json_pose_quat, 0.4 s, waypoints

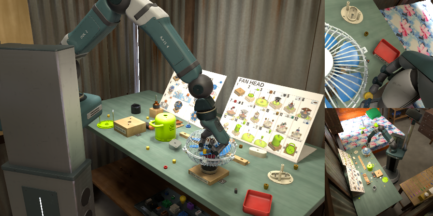R 40 -525 146, 15 35 -93, -23 -90 -37, 8, tips 19 17 125, 21 42 117, 5 40 64. Base. Camera -836 -598 615, 91 24 -33, 26 -97 0
{"arm": {"position": [0.040, -0.525, 0.146], "rotation": [0.184, -0.973, 0.127, -0.051], "gripper": 0.008, "thumb": [0.019, 0.017, 0.125], "index": [0.021, 0.042, 0.117], "middle": [0.005, 0.040, 0.064]}, "base": [0.000, 0.000, 0.000]}

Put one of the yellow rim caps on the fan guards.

{"arm": {"position": [0.038, -0.526, 0.136], "gripper": 0.005, "thumb": [0.019, 0.021, 0.125], "index": [0.020, 0.040, 0.116]}}
